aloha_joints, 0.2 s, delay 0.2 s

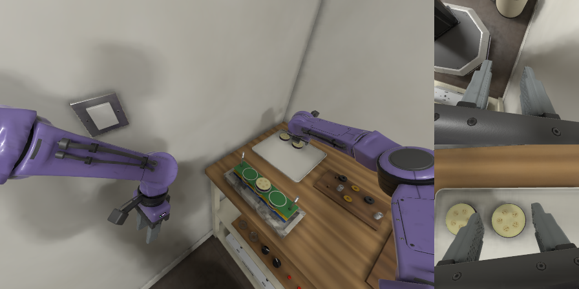R joints 103 37 51 59 -87 -65 -85, 724 -441 913, 44 -44 -78, -70 -72 1, 64. L joints 161 1 24 128 0 -70 12, 316 179 962, -29 29 -91, 71 71 0, 39. Torso joints 725. Base. Head -3 43. Camera 134 -5 1447, 73 -4 -68, -5 -100 0
[2.815, 0.010, 0.421, 2.232, 0.007, -1.221, 0.209, 0.42, 1.795, 0.637, 0.898, 1.022, -1.511, -1.131, -1.486, 0.68, 0.725, 0.000, 0.000, 0.000, -0.052, 0.749]

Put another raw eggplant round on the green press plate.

[2.814, 0.009, 0.421, 2.230, 0.008, -1.222, 0.209, 0.42, 1.768, 0.619, 0.906, 0.959, -1.505, -1.094, -1.537, 0.68, 0.725, 0.000, 0.000, 0.001, -0.052, 0.749]
